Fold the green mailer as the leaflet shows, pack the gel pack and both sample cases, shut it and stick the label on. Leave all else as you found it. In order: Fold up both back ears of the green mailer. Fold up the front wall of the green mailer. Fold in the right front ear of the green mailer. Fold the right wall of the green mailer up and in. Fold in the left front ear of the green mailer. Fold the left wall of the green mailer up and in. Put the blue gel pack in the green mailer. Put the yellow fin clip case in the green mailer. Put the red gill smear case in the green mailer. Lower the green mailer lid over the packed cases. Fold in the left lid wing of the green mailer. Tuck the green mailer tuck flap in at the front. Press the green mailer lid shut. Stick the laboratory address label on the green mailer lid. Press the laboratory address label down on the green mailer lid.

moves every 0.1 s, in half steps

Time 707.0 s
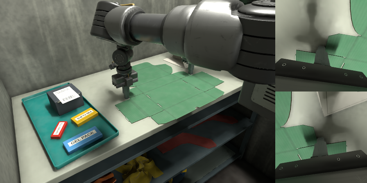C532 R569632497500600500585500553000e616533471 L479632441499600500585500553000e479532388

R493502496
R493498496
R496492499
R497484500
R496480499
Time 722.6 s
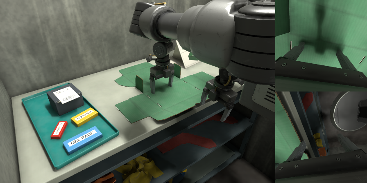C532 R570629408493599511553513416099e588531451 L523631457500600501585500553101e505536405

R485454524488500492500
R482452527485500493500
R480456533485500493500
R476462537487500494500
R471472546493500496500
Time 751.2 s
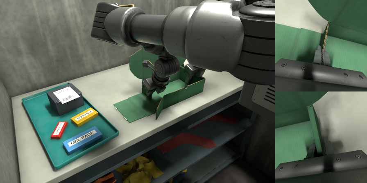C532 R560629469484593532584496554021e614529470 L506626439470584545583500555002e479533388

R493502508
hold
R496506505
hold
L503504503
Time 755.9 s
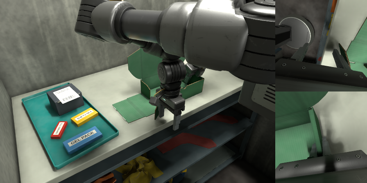C532 R558628469481592534585498553009e614528470 L523629390499600500448500585076e471528380

hold
hold
hold
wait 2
L502500501
L502498501
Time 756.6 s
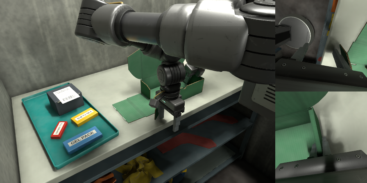C532 R558628469481592534585498553009e614528470 L523629391500600500448500585076e471530380

hold
hold
hold
L476502506
L455502509
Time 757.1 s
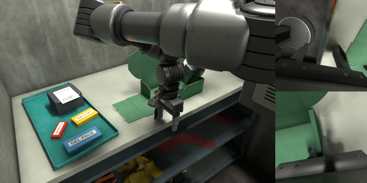C532 R558628469481592534585498553009e614528470 L520629391500600500448500585076e470529378

L447502518500498500500
L454502526
L463500537
L469500542e497486497
L475500547
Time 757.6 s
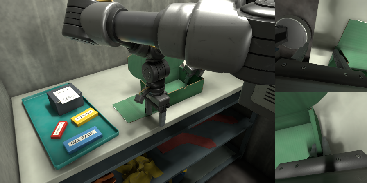C532 R558628469481592534585498553009e614528470 L510629398500600500447500585076e466527372

R508522507507502495500 L484502549
L494502553
L502502552
L512500550
L519502548
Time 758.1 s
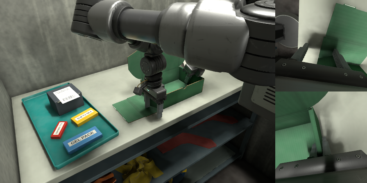C532 R558628469481592534585498553009e614528470 L510629411500600500447500585076e470527378

L525502548
L530502548
L534500540
L538500533
L543502521
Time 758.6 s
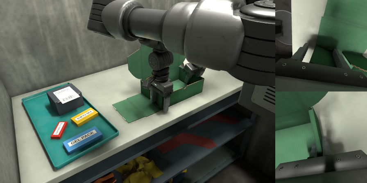C532 R558628469481592534585498553009e614528470 L518629420500600500447500585076e478528387

L546502511e532502530
L548502500e527498524
L549500490
L544500480
L538502475
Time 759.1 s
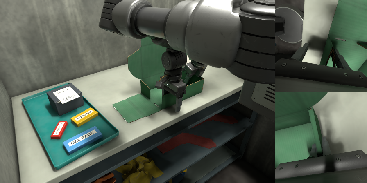C532 R558628469481592534585498553009e614528470 L530629418500600500447500585077e484529393

L522502484
hold
L500502503
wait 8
L500502500
hold
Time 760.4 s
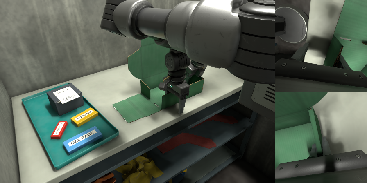C532 R558628469481592534585498553009e614528470 L532629416500600500447500585076e485529394

hold
L500502503
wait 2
L479502518
L457500531
L440492530
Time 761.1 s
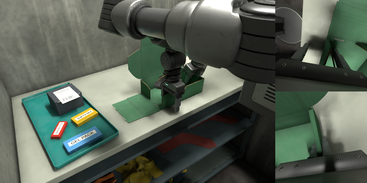C532 R558628469481592534585498553009e614528470 L527629420500600500447500585076e484529392

L439480518
L451456508
L466436502e476442476
L485424502
L495426503
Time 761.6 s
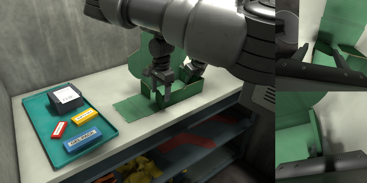C532 R558628469481592534585498553009e614528470 L518614421500600500447500585076e477518386

L499452504
hold
hold
hold
hold
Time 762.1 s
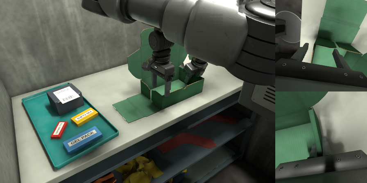C532 R558628469481592534585498553009e614528470 L518610421500600500447500585076e477514385

hold
L474482499500524500460
L449468495500550500460
L426474491500564500460
L415492487498568499466e464478450
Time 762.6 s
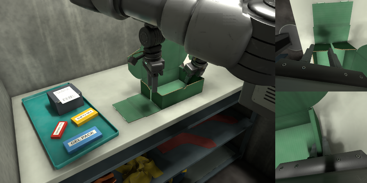C532 R558628469481592534585498553009e614528470 L507606418500600500479500598036e472510379

L410500488498568499500
L410502491500570500500
L410502491500570500500
L411502489500570500500
L411500489502570501500
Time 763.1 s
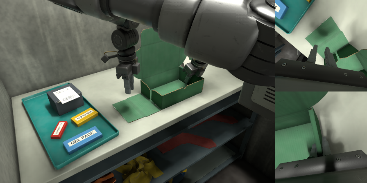C532 R558628469481592534585498553009e614528470 L484606415501600500540500592024e464507366

L411502489502570501500e479504463
L411506489499570502500e481510467
L417518492499566502500e481520470
L443550495500550500500e486542488
L472582499500532500500e493556505
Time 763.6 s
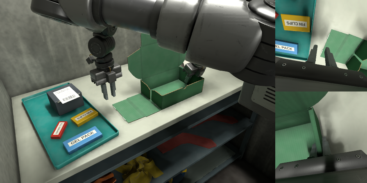C532 R558628469480592534585498553009e614528470 L465612412501600500581500559024e459511359

L490602502500518500500
L497600503499512502500
L500564503
L502526501502502501500
hold
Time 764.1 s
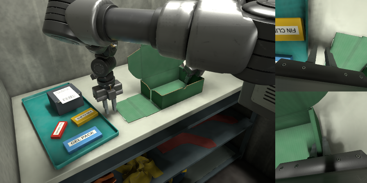C532 R558628469480592534585498553009e614528470 L464628411500600500585500553024e460523362

hold
hold
hold
R508522507503502500500 L499510504
R508522507500502506500 L500518506
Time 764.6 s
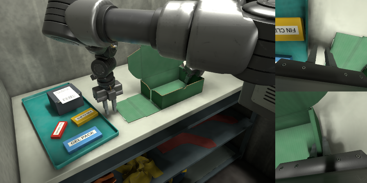C532 R558628469480592534585499553009e614528471 L464629412500600500585500553024e460524362

R508522507498502509500 L503520505
R508522507498502509500 L506516508
L506510508
L508506509
L511506509
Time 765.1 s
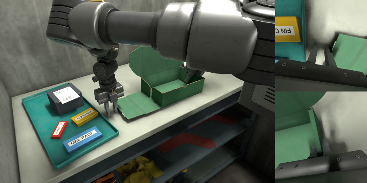C532 R558628469476592532585504552009e619528472 L465632412500600500585500553023e461526364

L515504513
R508522507 L515504513
L509500511
L508496509
L506492508
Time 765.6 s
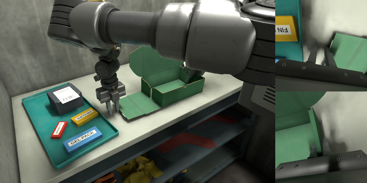C532 R558628469476592532585504552009e619528473 L467631413499600500585501553023e461526365

R505522504503500500500 L506486508
R505522504505500497500 L508480507
R502522504507500495500 L509474508
R503522505507500492500 L512470508
R503522505507500492500 L513462509
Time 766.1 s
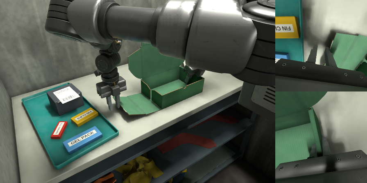C532 R558628469480592534585499552009e615528471 L468625414499600500585500553023e461522364

R503520505507500492500 L516458512
L521452516
L522448517
L531440522
L542434528500500500500e517454517
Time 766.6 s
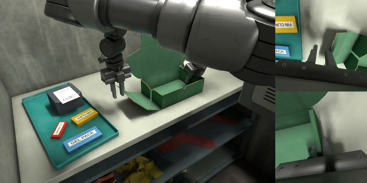C532 R558628469481592535585498552009e615528471 L475611418500600500585500553024e462514365

L554434536509500505500e518450516
L561438543519500511500
L571452546527500515500
L573466547525500514500
L551484533516500509500
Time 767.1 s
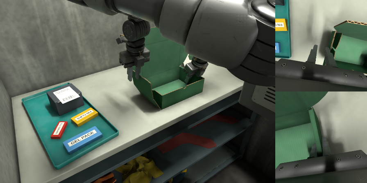C532 R558628469481592535585498552009e615528471 L492597428489598518585500553024e467504370

hold
L499504504
hold
hold
hold
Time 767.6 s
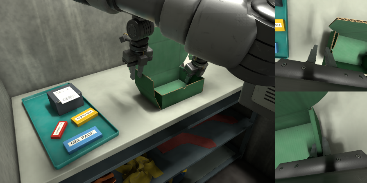C532 R558628469481592535585498552009e615528471 L493597429488597519585500553024e468504372

hold
L496504505
hold
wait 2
L503504505503500503540
L508504509507500504540
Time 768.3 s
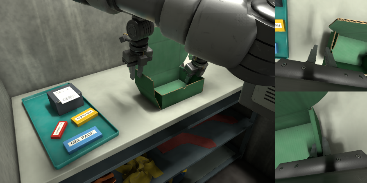C532 R558628469481592535585498552009e615528471 L492597429487597520585500553024e468504372

L511502509509500505540
L508502509509500505540
L509504508507500504500
L514506512507500504500
L536514526509500505500
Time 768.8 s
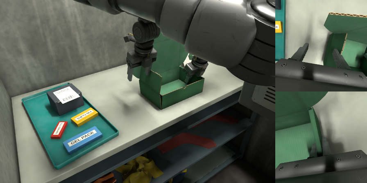C532 R558628469481592535585498552009e615528471 L496598431483595527585500553076e469505374

L557524539509502508500e545512561
L557530539506502505500e548514560
L543530530
L525534520
L515542513
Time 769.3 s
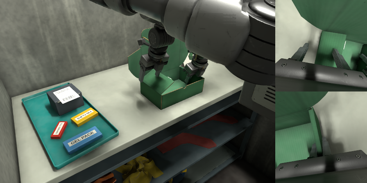C532 R558628469481592535585498552009e614528470 L506603438480593532585501552076e478509386

L508548509
L502550504500500500500
L494548500
L486546495
L478546489
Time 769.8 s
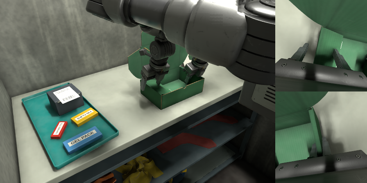C532 R558628469481592535585498552009e614528470 L507616438480593532585500553077e478518387

L474544488
L479530490
hold
hold
hold
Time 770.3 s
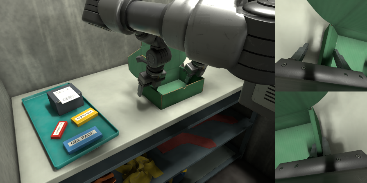C532 R558628469481592535585498552009e614528470 L504621436480593532585500553077e476522385

L502526504499500507460
L506546505501500514460e535526539
L506540505501500511460e532522530
L502516504500500506460e514508515
L491506498497500503460
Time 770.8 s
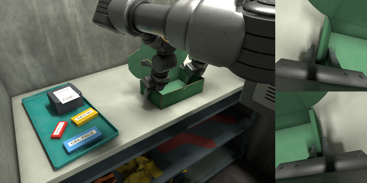C532 R558628469481592535585498552009e614528470 L507626438475591534585504552035e481526390

L484504494497500503465
hold
L494504500
hold
hold
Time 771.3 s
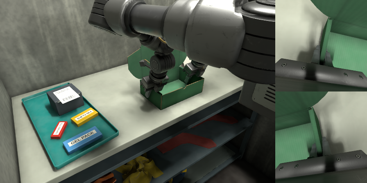C532 R558628469481592535585498553009e614528470 L506626437476591535585502552009e479526388

R508520507
hold
hold
L497514503495498506506
L498524506
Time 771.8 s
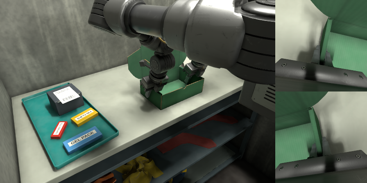C532 R558628469481592535585498553009e614528470 L506626437477591535585502552009e479526388

L498532506
L498538506495500506506
L499540504
L498542506496500505506
L498544506
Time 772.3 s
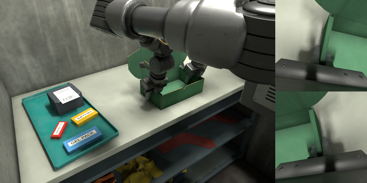C532 R558628469481592535585498553009e614528470 L506628436478592532585503552011e479528389

L496546507
hold
hold
hold
L494540510506498511511
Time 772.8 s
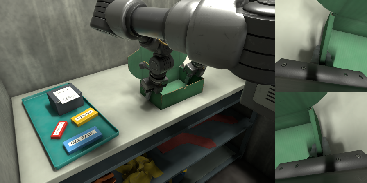C532 R558628469481592535585498552009e614528470 L506629436479593530586503552010e480528389

hold
R506520508
R505520507
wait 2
L494538513
hold
L494536513
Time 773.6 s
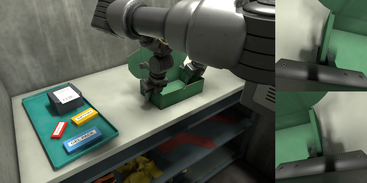C532 R558628469481592535585498552009e614528470 L506629436479594528586504551021e480528389

L494528513
L494520513
L494510513
L494504513
L495504512
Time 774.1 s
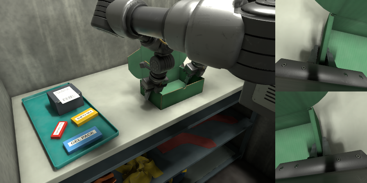C532 R558628469481592535585498552009e614528470 L506628436477592530586505551021e480527389

L496506510
hold
hold
R505520507507500495540 L498472509505498504539
R505520507507500495540 L498434509
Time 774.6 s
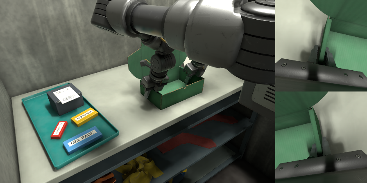C532 R558628469481592535585498552009e614528470 L505624437475591532585505552021e480526390

R505518507507500495540 L498406506503500503500e498422493
R505514507507500495540 L493408496500504500500
R502508507507500498529 L471430475497518500500
R500500506 L447456451496534499500
R498466506 L430482434494544500500
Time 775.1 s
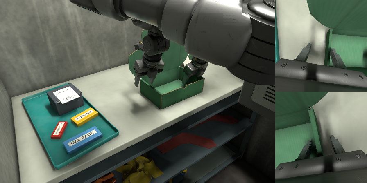C532 R559627469483592536585495552055e613528470 L498606430480592535593506537060e472510379

R496430505e503440500 L424496429493548499500
R499408502502502501500 L425504424493550499500
R506408500496504502500 L427502423494552498500e435510356
R519422506480516504500 L425502422493552499500
R534444513465528509500 L425502424493552499500e462520364
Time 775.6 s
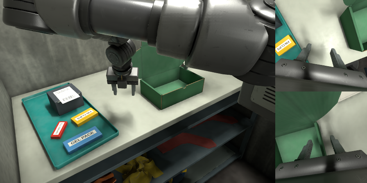C532 R561606470483594530589501546055e618512471 L479606410497594534600506493060e454512343

R541468517454534513500 L425504424493552499500e473530370
R544482517450536515500 L424502426493552499500
R542486516448538513500 L424502423493552499500
R542488513448540513500 L424502420494552500500
R539486513451538513500 L424502420494552500500
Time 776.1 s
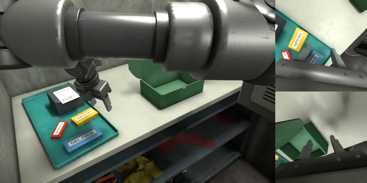C532 R571601474476597494597525507055e644514479 L459607390512596527586504449060e450517315

R538484514451538513500 L424506423493552499500
R538484517451538513500 L429520430493548499500
R540484519450538515500 L438538438494542500500
R540484519450538515500 L459562456496528502500
R534484516454534513500 L480574477496514502500
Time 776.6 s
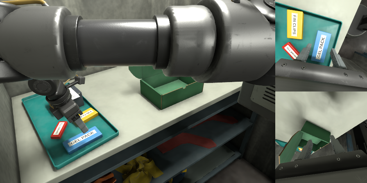C532 R581596479457583465588529462055e666523480 L444616374521596517563500422060e450520310

R523490510471522509500 L494554492
R507496504489508504500
L497502500502500501500
L498500499
hold
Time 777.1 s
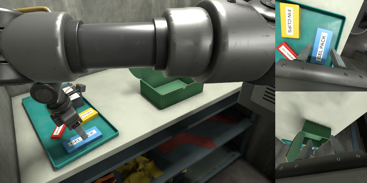C532 R583595479453579460584528454055e672525479 L444621374520597516562500422060e450522312

hold
hold
R504500498 L504496498
hold
R503498497
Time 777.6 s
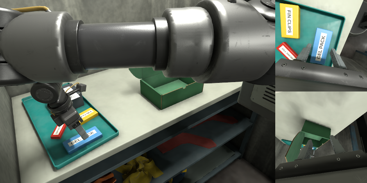C532 R584595479453579460585528454055e672525479 L444620373520597516562500422060e450522312

hold
hold
L500500500500500500511
hold
hold
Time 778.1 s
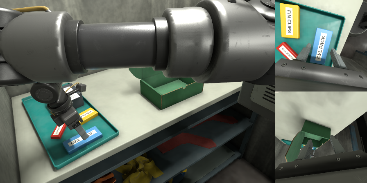C532 R584595479453579460585528454055e672525479 L444620373520597516562500422069e450522312

hold
hold
L502508501
L500520500
L501528498
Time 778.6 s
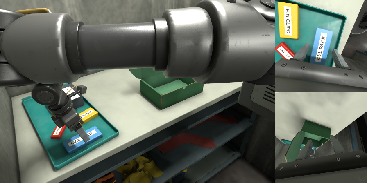C532 R584595479453579460585528454055e672525479 L444623373520597516562500422071e450523312

L501532498
L501530498e497524503
L500530500e499524504
L500520500e500516503
L500508500
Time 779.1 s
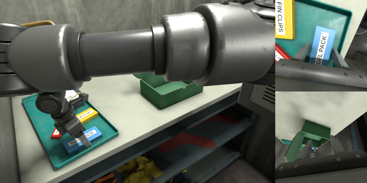C532 R584595479453579460585528454055e672526479 L444629373520597516562500422071e450528314

hold
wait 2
L500500500500500500497
hold
hold
L500500500500502500497
